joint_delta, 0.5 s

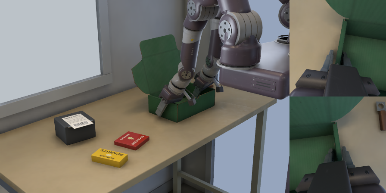R joints -14 37 68 70 35 -26 -24, 461 -145 808, 50 -14 -86, -1 -99 16, 29. L joints -21 29 86 51 61 -19 -45, 454 106 806, 47 12 -87, -1 -99 -14, 29. Torso joints 788. Base. Camera -543 1196 1426, 67 -66 -35, -71 -70 -3

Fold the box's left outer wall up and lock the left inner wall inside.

R499515512481485482518500 L494519512478462475542500 T502 B500500500
